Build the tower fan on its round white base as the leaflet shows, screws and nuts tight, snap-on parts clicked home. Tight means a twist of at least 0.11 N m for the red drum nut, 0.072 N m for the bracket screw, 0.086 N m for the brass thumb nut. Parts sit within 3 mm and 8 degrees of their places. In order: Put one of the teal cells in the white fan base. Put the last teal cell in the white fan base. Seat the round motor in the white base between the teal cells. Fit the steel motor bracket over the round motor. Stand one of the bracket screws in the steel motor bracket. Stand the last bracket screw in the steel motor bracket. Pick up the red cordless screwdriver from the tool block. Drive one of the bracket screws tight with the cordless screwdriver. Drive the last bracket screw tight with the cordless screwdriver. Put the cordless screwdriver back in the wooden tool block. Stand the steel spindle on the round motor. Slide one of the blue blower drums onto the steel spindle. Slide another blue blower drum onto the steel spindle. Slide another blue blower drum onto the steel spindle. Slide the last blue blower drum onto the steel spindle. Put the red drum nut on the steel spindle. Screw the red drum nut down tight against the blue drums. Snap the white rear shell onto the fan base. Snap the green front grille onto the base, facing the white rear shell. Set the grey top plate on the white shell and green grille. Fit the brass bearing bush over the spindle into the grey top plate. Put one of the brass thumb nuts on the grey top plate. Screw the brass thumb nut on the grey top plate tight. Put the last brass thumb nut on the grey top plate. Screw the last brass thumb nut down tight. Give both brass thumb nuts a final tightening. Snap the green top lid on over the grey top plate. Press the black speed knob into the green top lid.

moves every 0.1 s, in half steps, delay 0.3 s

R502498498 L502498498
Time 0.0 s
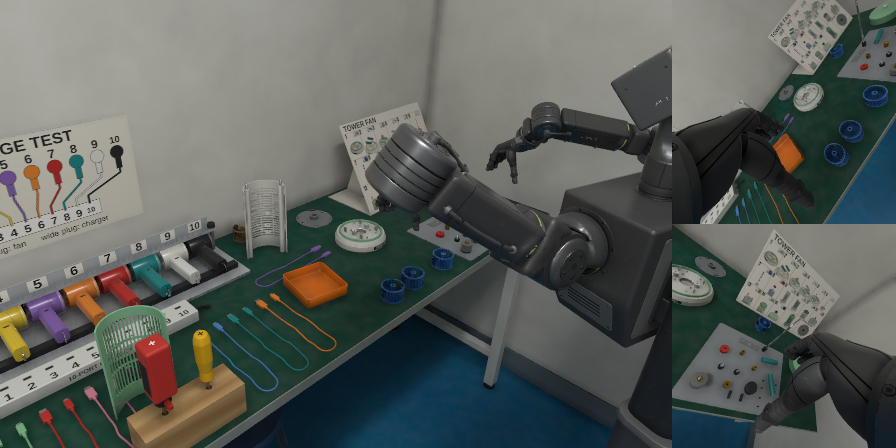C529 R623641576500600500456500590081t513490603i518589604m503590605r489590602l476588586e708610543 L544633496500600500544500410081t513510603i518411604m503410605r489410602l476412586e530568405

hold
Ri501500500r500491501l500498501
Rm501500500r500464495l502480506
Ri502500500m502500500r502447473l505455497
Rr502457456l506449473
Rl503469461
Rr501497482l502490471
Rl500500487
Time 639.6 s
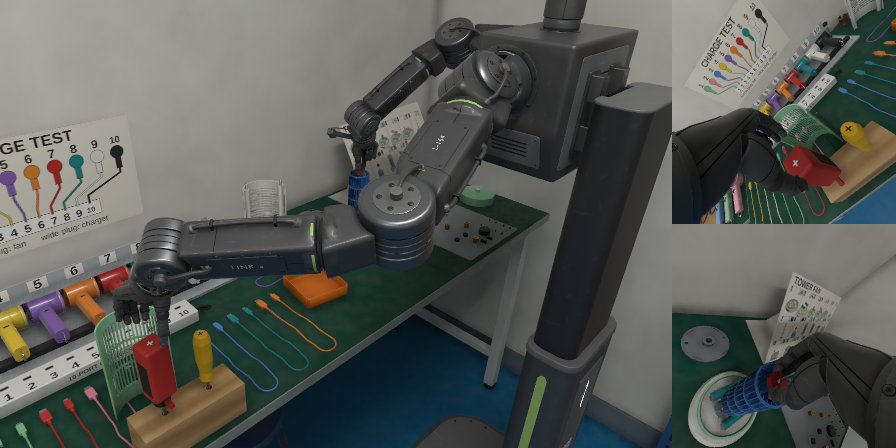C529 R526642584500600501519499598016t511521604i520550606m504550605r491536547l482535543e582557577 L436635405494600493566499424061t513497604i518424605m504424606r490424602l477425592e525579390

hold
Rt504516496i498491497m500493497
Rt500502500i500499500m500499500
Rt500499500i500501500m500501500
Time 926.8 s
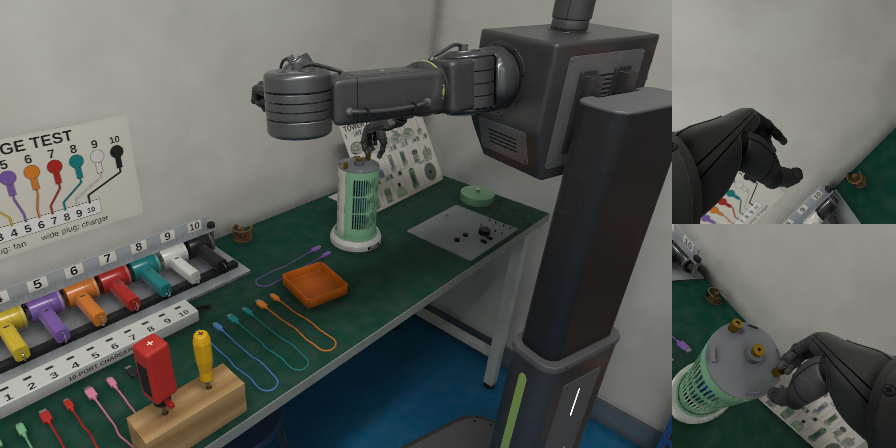C529 R535631587502600508425496566027t512520604i518559605m503561606r489559602l477561592e624573587 L470590535476591535550543425023t513485604i513436605m506463562r492467555l482467550e492553428

R506532501i500504500
R511524495i498486501m501489499
R511518489i498483500
R512514487i499486499m501497503
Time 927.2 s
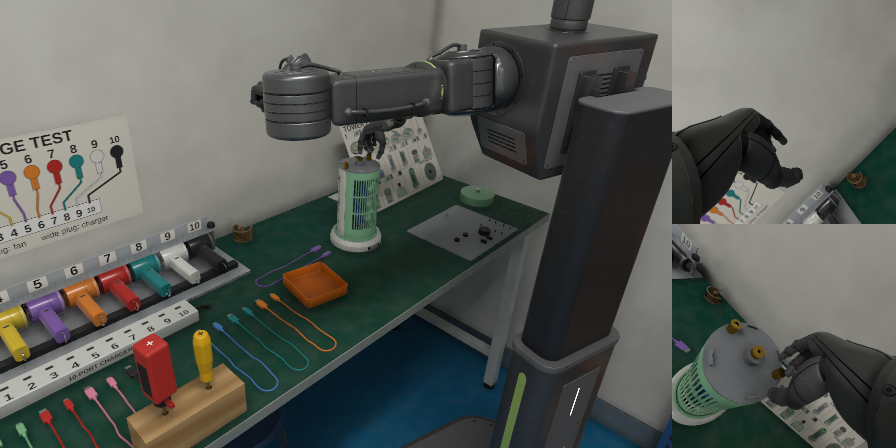C529 R535632588502600508425496566035t512520604i520581606m503555602r489559602l477561592e624574586 L470591535476591535550542425023t513485604i513436605m506463562r492467555l482467550e492553428

R509512489i499492499m500500504
R507510493i499494499m500502506
R505508495m500504506
R502498498m500508505
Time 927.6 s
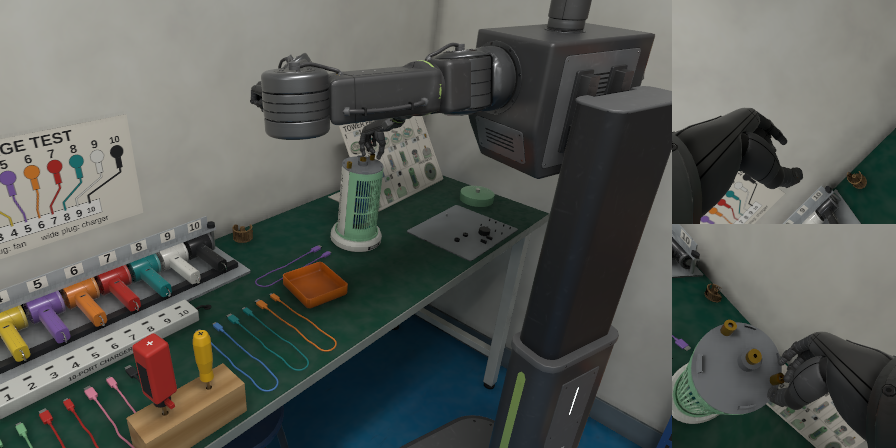C529 R535633588503600507425498567023t512520604i519566606m504545598r489559602l477561592e624573586 L470591536476591535550542425023t513485604i513436605m506463562r492467555l482467550e492553427

R504492498m500511505
R504490500i500499500m500512505
R502490500m500511503
R502490502m500510503
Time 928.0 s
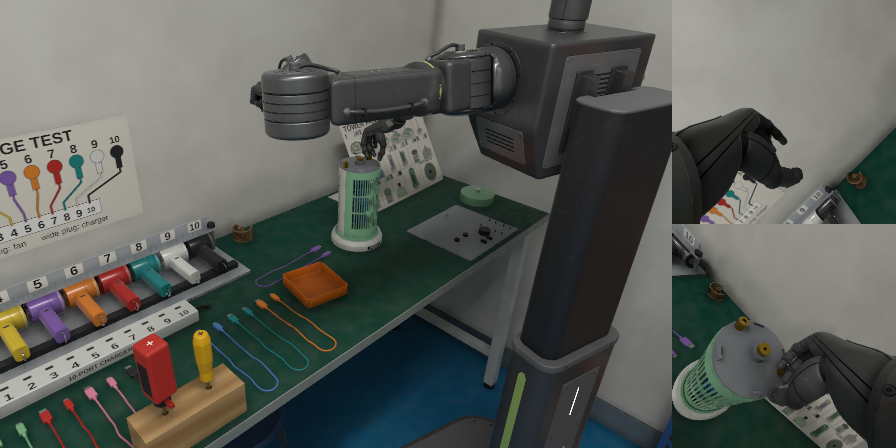C529 R536633587505600506425499567019t512520604i518559605m504545603r489559602l477561592e624574586 L470591536476591535550542425023t513485604i513436605m506463562r492467555l482467550e492553427

R502490502m500510502
R502490502
Rm499509501
R502496500m499510501
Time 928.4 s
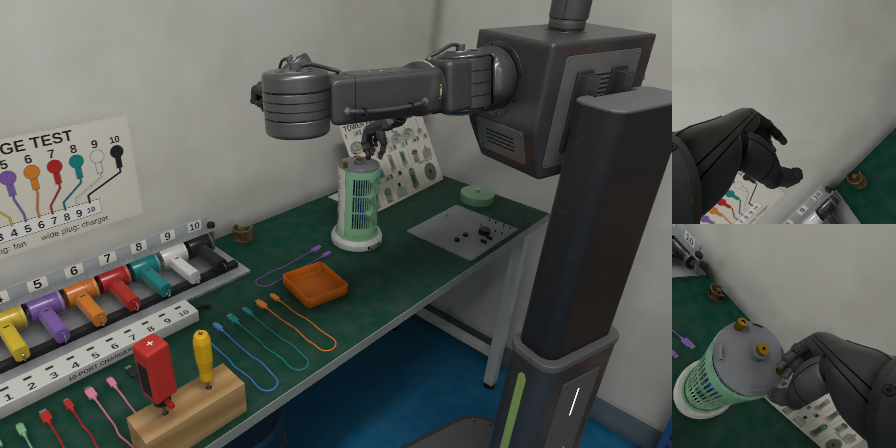C529 R536632586505600506425500567023t512520604i518558605m504553606r489559602l477561592e624573587 L470590536476591535550542425023t513485604i513436605m506463562r492467555l482467550e492553427

Rm499503499
Rm500497498
R504498498m500494498
hold
